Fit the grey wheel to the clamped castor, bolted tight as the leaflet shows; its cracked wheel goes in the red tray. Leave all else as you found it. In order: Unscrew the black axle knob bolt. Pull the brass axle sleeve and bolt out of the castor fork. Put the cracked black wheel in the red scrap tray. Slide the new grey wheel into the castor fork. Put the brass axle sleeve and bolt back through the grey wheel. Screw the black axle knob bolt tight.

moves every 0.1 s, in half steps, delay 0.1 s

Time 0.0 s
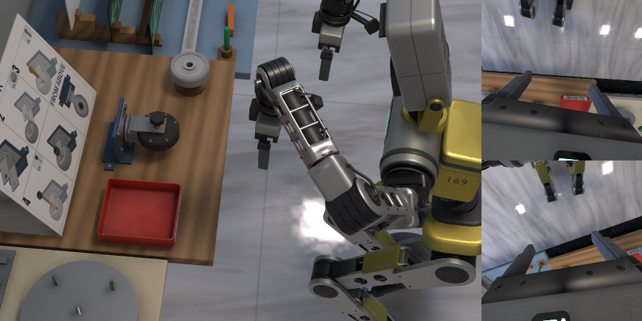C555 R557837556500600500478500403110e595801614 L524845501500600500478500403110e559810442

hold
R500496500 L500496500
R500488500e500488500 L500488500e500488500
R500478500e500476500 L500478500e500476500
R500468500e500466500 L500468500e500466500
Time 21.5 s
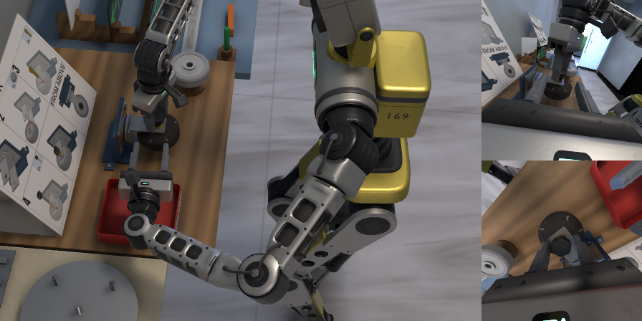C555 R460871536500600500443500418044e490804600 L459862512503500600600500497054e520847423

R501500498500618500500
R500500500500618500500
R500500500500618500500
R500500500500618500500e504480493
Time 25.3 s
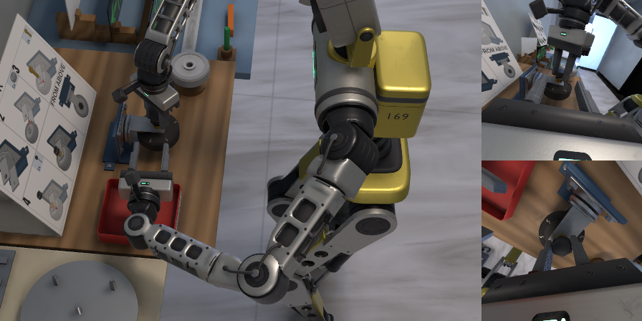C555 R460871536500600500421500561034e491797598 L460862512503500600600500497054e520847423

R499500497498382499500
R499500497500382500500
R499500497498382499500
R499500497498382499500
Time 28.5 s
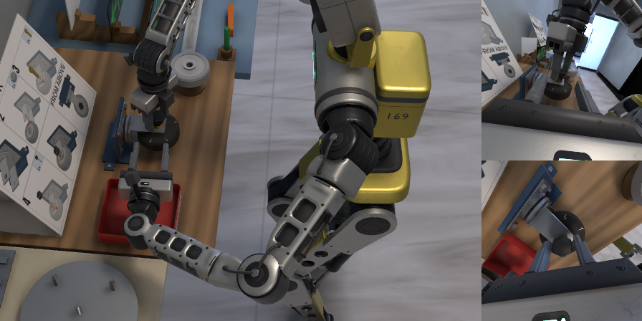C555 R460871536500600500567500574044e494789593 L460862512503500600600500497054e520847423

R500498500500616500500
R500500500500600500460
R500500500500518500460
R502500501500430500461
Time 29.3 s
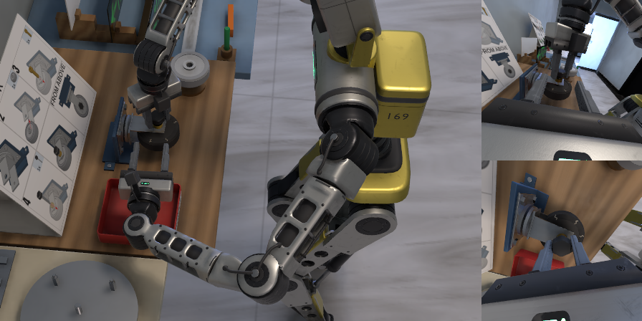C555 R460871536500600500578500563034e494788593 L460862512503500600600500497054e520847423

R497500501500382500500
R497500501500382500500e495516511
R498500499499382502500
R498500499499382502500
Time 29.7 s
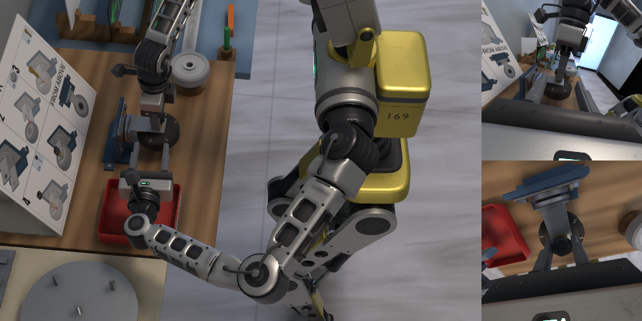C555 R460871536500600500499500600034e492793596 L460861512503500600600500497054e520847423

R498500499500382500500
R498500499500382500500
R497500498498382499500
R498500499498382499500e497514505
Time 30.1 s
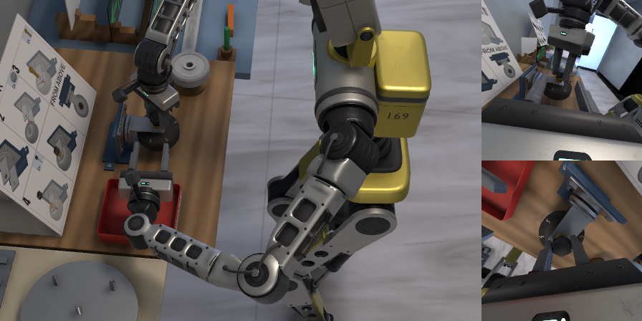C555 R460871536500600501415500552034e491799598 L460862512503500600600500497054e520847423

R499500497498382499500
R499500497498382499500
R499500497498382499500
R499500497498382499500
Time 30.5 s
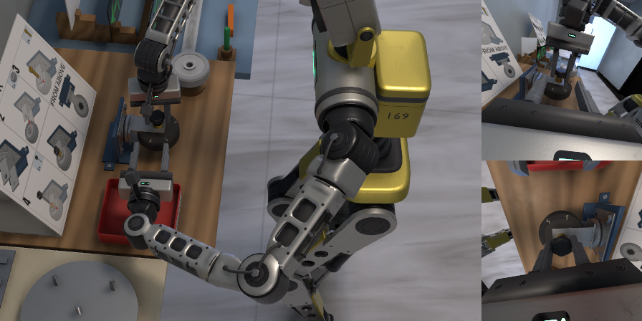C555 R460871536500600500403500476034e490801599 L460862512503500600600500497054e520847423

R499500497498382499500
R499500497498382499500e499508502
R501500498500382500500
R501500498500382500500
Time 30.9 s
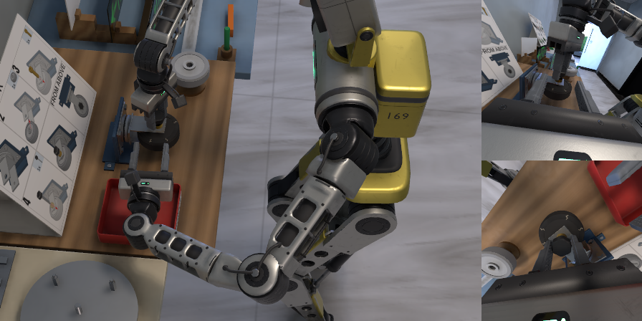C555 R460871536500600500458500409034e490804600 L460862512503500600600500497054e520847423

R501500498500382500500
R501500498500390500500
R501500498500432500500
R500500500500476500500
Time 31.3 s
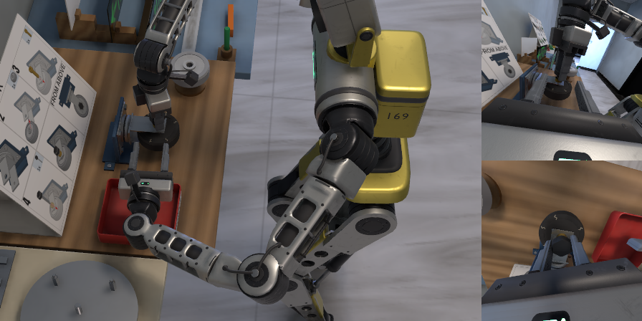C555 R460871536500600500543500410034e490807601 L459862512503500600600500497054e520847423

hold
hold
R500500500500550500510
R500500500500600500500e502486497
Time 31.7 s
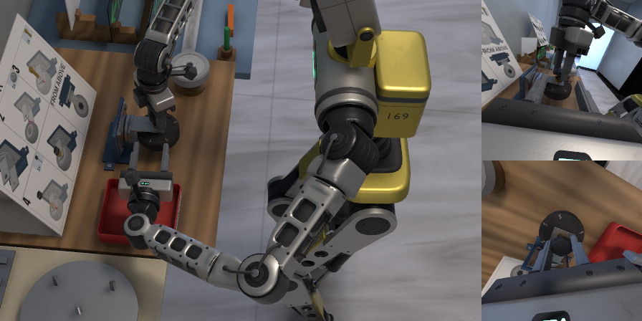C555 R460871536500600500552500415034e490807601 L459862512503500600600500497054e520847423

R500500500500616500500
R500498500500618500500
R500500500498618499500
R501500498498618499500
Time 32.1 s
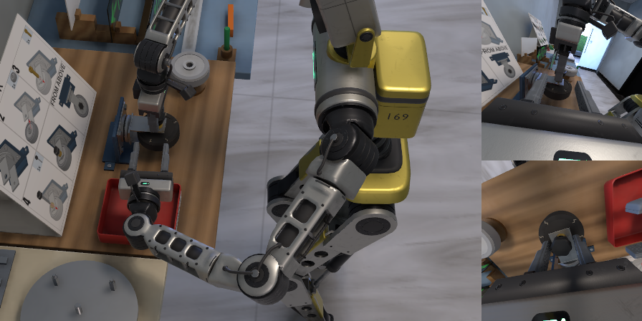C555 R460871536500600500473500404044e490804600 L460862512503500600600500497054e520847423

R500500500500618500500e502484494
R500500500501618498500
R500500500500618500500
R500500500500618500500e504478493
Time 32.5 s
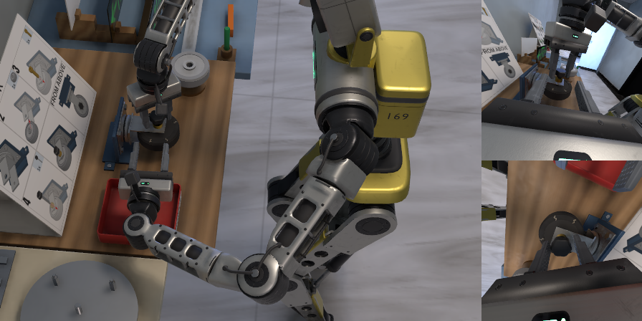C555 R460871536500600500408500461044e490802599 L459861512503500600600500497054e520847423

R500498500500616500500
R500500500500616500500
R500500500500618500500
R500500500500618500500
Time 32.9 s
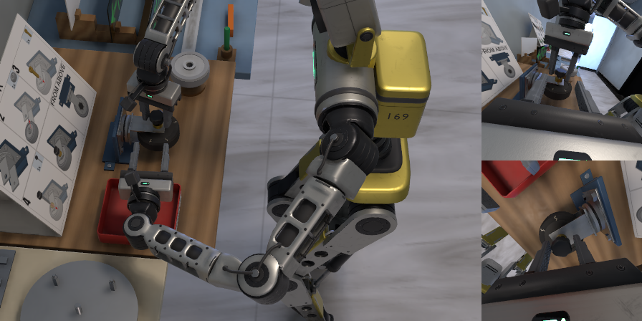C555 R460871536500600500412500548044e491798598 L460862512503500600600500497054e520847423

R500500500500618500500
R500500500500602500460
R500500500500518500460
R500500500500428500464
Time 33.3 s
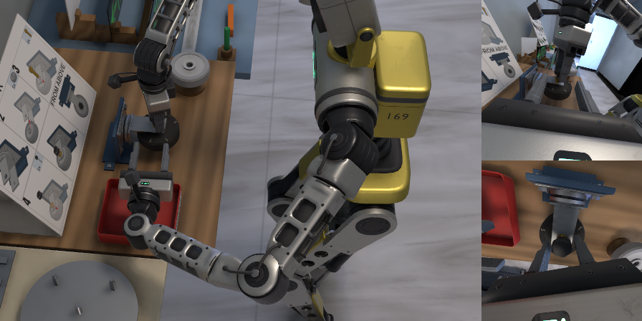C555 R460871536500600500478500598036e492794597 L459862512503500600600500497054e520847423

R500500500500390500500e497512505
R500500500500382500500
R500500500500382500500
R500500500500382500500
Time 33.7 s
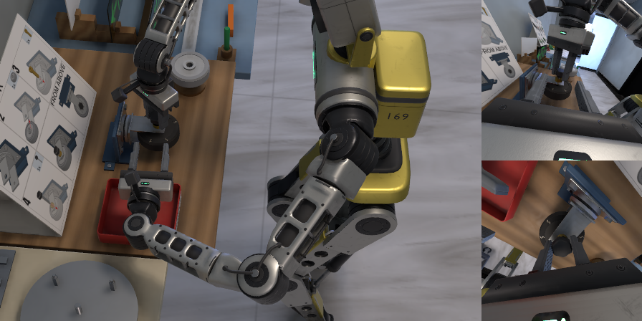C555 R460871536500600500421500561034e491797598 L460862512503500600600500497054e520847423

R500500500500382500500
R500500500500382500500
R499500502500382500500e498510503
R499500502500382500500
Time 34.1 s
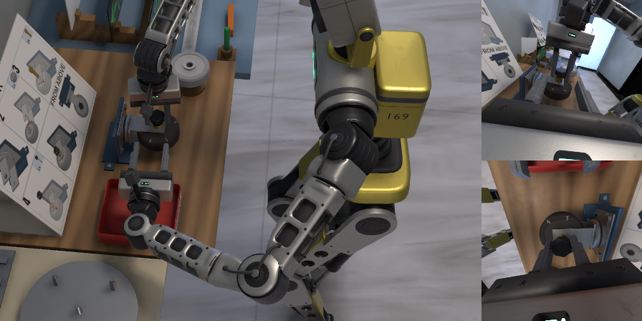C555 R460871536500600500403500476034e490801599 L460862512503500600600500497054e520847423

R497500501500382500500
R497500501500382500500
R497500501499382502500
R498500499499382502500
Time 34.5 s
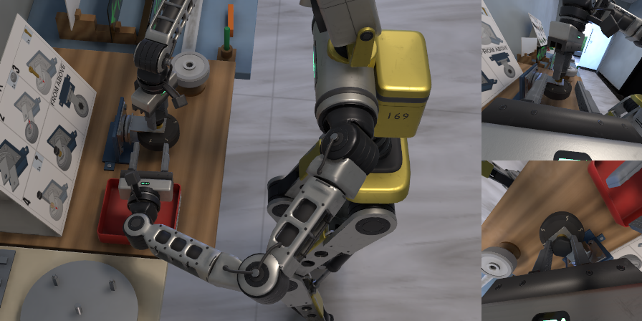C555 R460871536500600500458500409034e490804600 L460862512503500600600500497054e520847423

R498500499500382500500e501504503
R498500499498400499510
R498500499498482499500
R498500499500570500500
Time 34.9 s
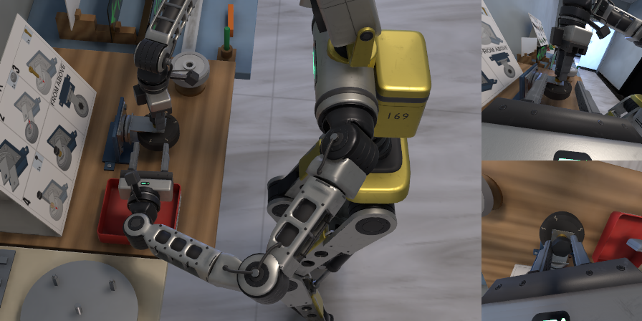C555 R460870536500600500540500409045e490806601 L460862512503500600600500497054e520847423

R500500500500610500500
R500500500500618500500
R500500500500618500500e502484497
R500500500500618500500
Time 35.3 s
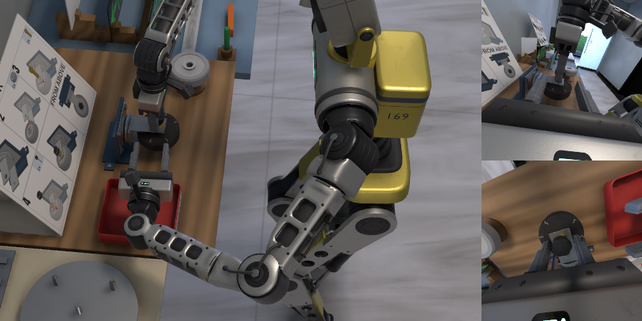C555 R460870536500600500473500404044e490805601 L460862512503500600600500497054e520847423

R501500498500618500500
R500500500500618500500
R500500500500618500500
R500500500500618500500e504480493
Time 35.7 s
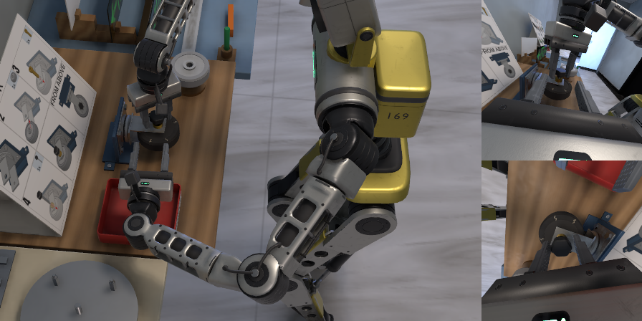C555 R460870536500600500408500461044e490802600 L459862512503500600600500497054e520847423

R500500500500618500500
R500500500500618500500
R500500500500618500500
R500500500500616500500
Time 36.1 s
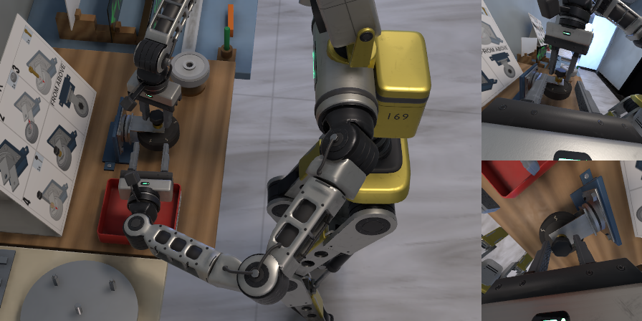C555 R460871536500600500412500548044e491798598 L460862512503500600600500497054e520847423

R500500500500616500500e506478492
R500500500500602500460
R500498500500518500460
R500500500498430499464
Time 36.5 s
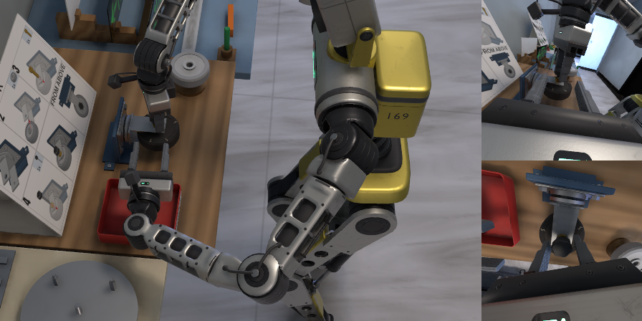C555 R460871536500600500478500598036e492794597 L459861512503500600600500497054e520847423

R500500500500390500500
R500500500500382500500
R500500500498382499500e497514505
R500500500500382500500
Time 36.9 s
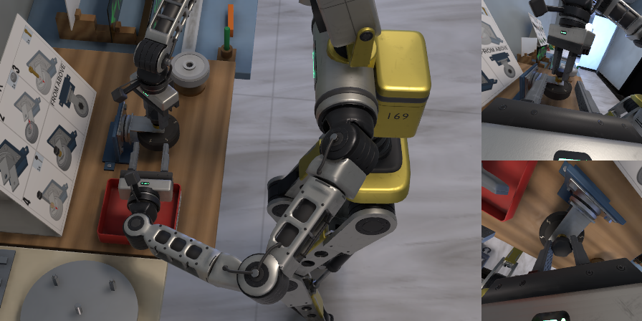C555 R460870536500600500421500561034e491798598 L459862512503500600600500497054e520847423

R500500500500382500500
R500500500500382500500
R500500500500382500500
R500500500500382500500
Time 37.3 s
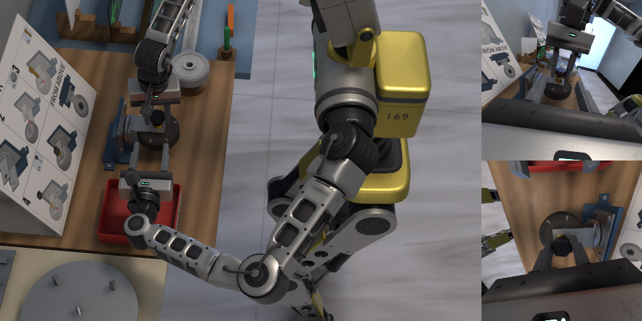C555 R460870536500600500403500476034e490801599 L460862512503500600600500497054e520847423

R498500499500382500500e499508502
R498498499500382500500
R500498500500382500500
R498498499500382500500
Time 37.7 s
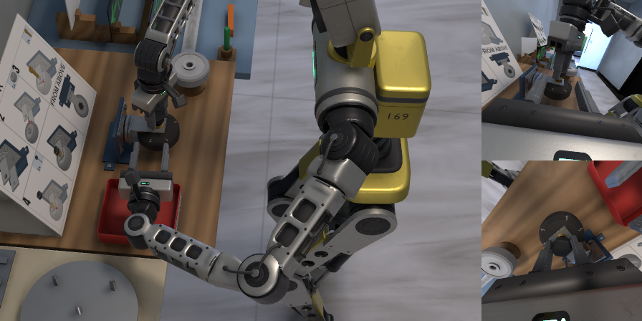C555 R460870536500600500458500409034e490804600 L460862512503500600600500497054e520847423

R498496499500382500500
R498496499500390500500
R498496499499432502500
hold
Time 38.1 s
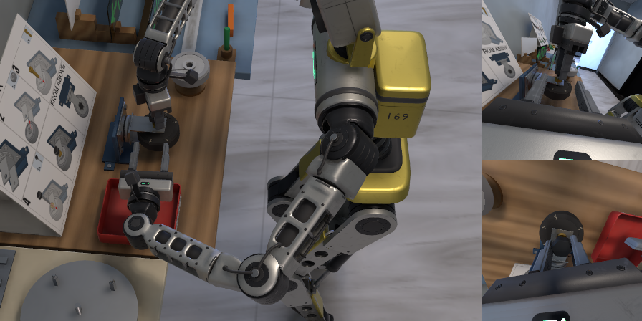C555 R460870536500600500543500410034e490807601 L459862512503500600600500497054e520847423

R500500500500496500500
hold
hold
R500502500
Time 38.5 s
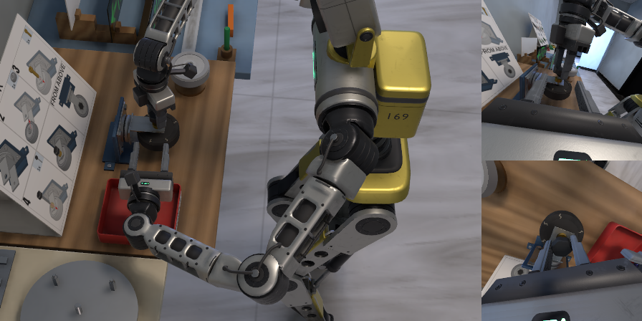C555 R460870536500600500552500415034e490807601 L459862512503500600600500497054e520847423

R500504500500500500518
R500504500
hold
hold
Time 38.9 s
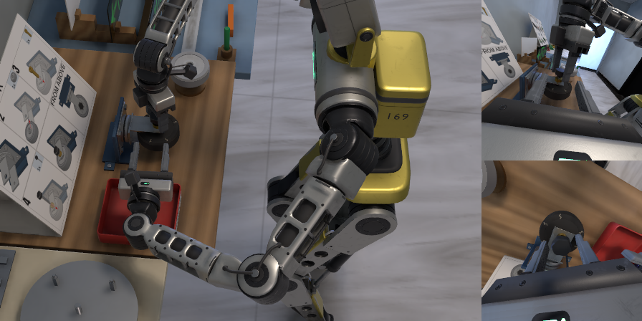C555 R460870536500600500552500415052e490807601 L459862512503500600600500497054e520847423

R500496500501508498508
R502474504503542492500e501480491
R506450506504578486508e504468493 L501502506
R508446513503594481500e507474504 L501508534e496522517
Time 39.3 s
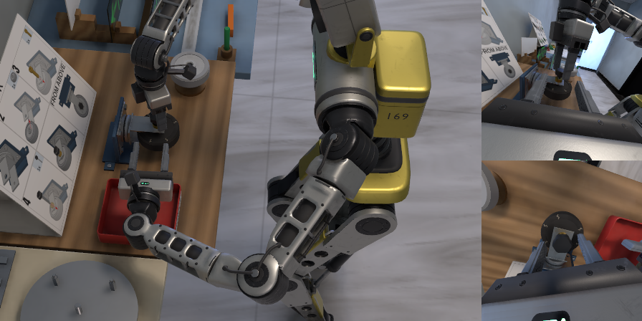C555 R460866536504600501532500405068e490805600 L459862512503500600600500497054e520847423

R511458519500598478508e507484522 L503516564e490542534
R514476533496598481500e511492548 L503520576e487548542
R518492545493596481509e519498573 L504520574e487546544
R519500551491596482500 L503518564e492542541
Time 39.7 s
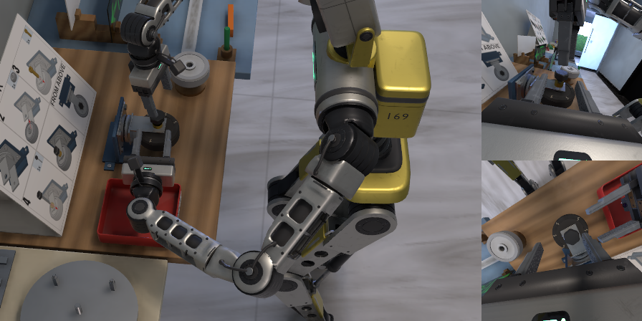C555 R464859543518598489451499413085e493801610 L460866527504500600600500496054e517857432

R516504552488598485508 L500516550e495534537
R516506552484598487500 L500518536e501530532
R514506552482598491508 L503518528e503526528
R511506553483596493500 L502516526e500518522
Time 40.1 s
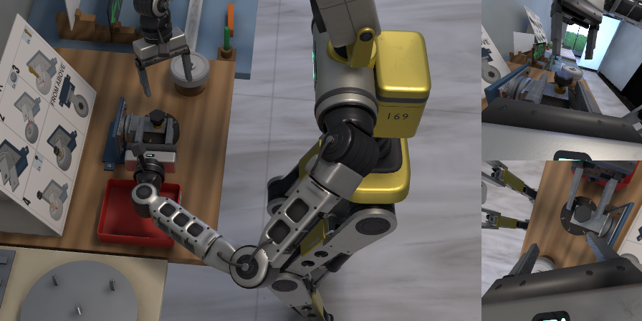C555 R467860553512594469408499461101e500802626 L460869536503500600600500497054e517862438

R510506554481596497509 L502514523
R507506558480598501500 L501510513
R507504555481590504500 L499502504500500500460
R505502532489554502500 L500500500500500500460
